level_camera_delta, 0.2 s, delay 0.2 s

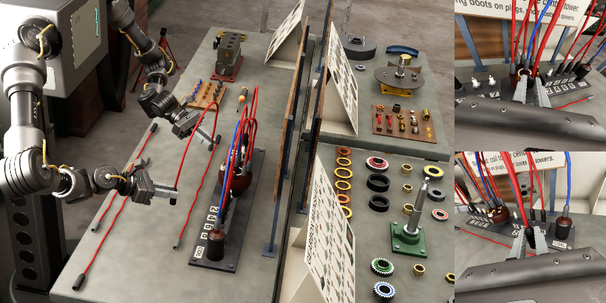R -87 1042 1365, 90 34 27, 30 -5 -95, 17. L 15 1039 1647, 78 36 -51, -56 5 -83, 15. Base. Camera 1219, 4 55 84, 100 -7 0

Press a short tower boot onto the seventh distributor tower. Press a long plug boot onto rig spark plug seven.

R546496559508506492483 L566505424491494495485 B500500500
